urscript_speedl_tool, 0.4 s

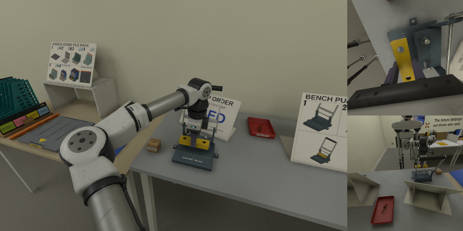R 85 408 485, 0 100 0, 31 0 95, 33. Camera 515, 0 51 86, 100 0 0

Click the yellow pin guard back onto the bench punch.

speedl(in_tool([0.000, 0.134, -0.035, 0.00, 0.00, 0.00]), a=5)
rq_move(255)
